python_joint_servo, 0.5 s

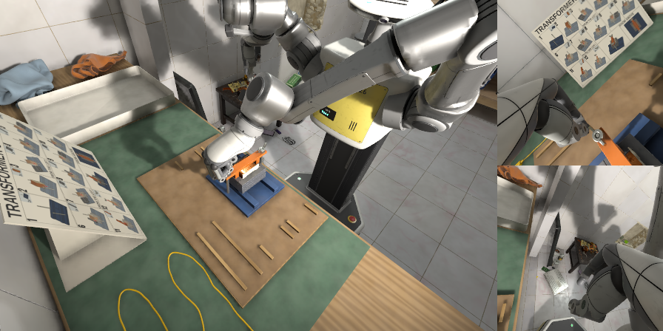R joints 143 65 -119 116 -46 111 -2, 364 -224 243, 0 0 -100, -51 -86 0, 14, tips 15 30 134, 16 74 135, 7 47 80, -11 44 71. L joints 137 37 -126 115 80 -37 100, 624 -26 133, -1 0 -100, -98 18 0, 0, tips 18 -46 133, 19 -53 135, 7 -49 68, -11 -47 60. Torso joints 563. Base. Camera 844 303 602, -46 -49 -74, -75 66 3
right.servo_j([2.500, 1.130, -2.072, 2.021, -0.809, 1.935, -0.035])
right.gripper.move(0.014)
right.move_thumb(0.015, 0.030, 0.134)
right.move_index(0.016, 0.074, 0.135)
right.move_middle(0.007, 0.047, 0.080)
right.move_ring(-0.011, 0.044, 0.071)
left.servo_j([2.396, 0.646, -2.195, 2.015, 1.390, -0.649, 1.743])
left.gripper.move(0.000)
left.move_thumb(0.018, -0.046, 0.133)
left.move_index(0.019, -0.053, 0.135)
left.move_middle(0.007, -0.049, 0.068)
left.move_ring(-0.011, -0.047, 0.060)
torso.move(0.563)
base.move(0.000, 0.000, 0.000)

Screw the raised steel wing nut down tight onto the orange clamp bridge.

right.servo_j([2.502, 1.131, -2.072, 2.023, -0.807, 1.935, -0.034])
right.gripper.move(0.015)
right.move_index(0.017, 0.075, 0.136)
right.move_middle(0.007, 0.047, 0.079)
right.move_ring(-0.011, 0.044, 0.070)
left.servo_j([2.397, 0.593, -2.159, 1.987, 1.409, -0.673, 1.769])
left.move_thumb(0.020, -0.065, 0.125)
left.move_index(0.022, -0.034, 0.125)
left.move_middle(0.007, -0.049, 0.067)
left.move_ring(-0.011, -0.047, 0.059)
